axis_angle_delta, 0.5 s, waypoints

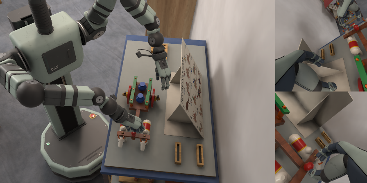R 528 97 146, 1 0 -100, 71 71 0, 31, tips 13 18 105, 20 61 105, 6 61 105, -8 34 56. L 454 318 228, 6 -2 -100, -96 28 -6, 53, tips 13 -6 104, 20 -72 105, 5 -72 105, -8 -34 55. Base. Camera 996 -286 1171, -47 41 -78, 63 77 2

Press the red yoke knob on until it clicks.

right position: 0.0 0.0 -3.0; rotation: -0.11 0.12 0.99 0.5; gripper: 3.1; thumb: 0.0 0.0 0.0; index: 0.0 -0.1 0.0; middle: 0.0 0.0 0.0; ring: 0.0 0.0 -0.1
left position: 0.0 -0.1 0.0; rotation: 0.48 -0.64 0.60 0.3; gripper: 5.3; thumb: 0.0 0.0 0.0; index: 0.1 0.0 0.0; middle: 0.0 0.1 0.0; ring: 0.0 0.0 0.0
base: 0.0 0.0 0.0
